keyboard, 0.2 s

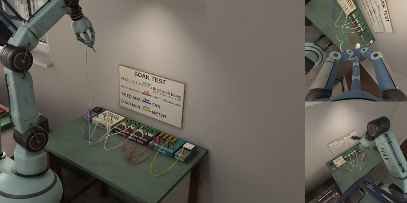R -290 464 1534, 28 91 30, 95 -22 -21, 2, tips 0 -8 146, 7 4 146, -9 5 148. Base. Camera 1131, 1 45 89, 100 -3 0

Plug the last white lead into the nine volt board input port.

> a24 f2 w16 k1 q4 j1 x2
